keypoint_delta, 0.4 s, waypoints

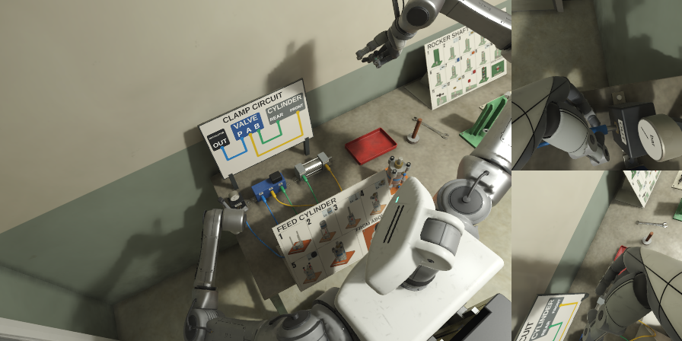R 213 648 813, -81 58 7, 54 71 45, 12, tips 16 30 122, 18 71 123, 7 47 80, -11 43 71. L -252 1134 570, 31 61 73, 61 -72 34, 0, tips 18 -40 121, 19 -63 123, 7 -48 68, -11 -47 60. Base. Camera 1990, -14 82 56, 99 17 0

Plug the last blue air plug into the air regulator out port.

R500500500497497498502503502t500500499i500500500m500500500r500500500 L499503503503497502497504499t502479491i504520489m500501500r500501500 B500500500
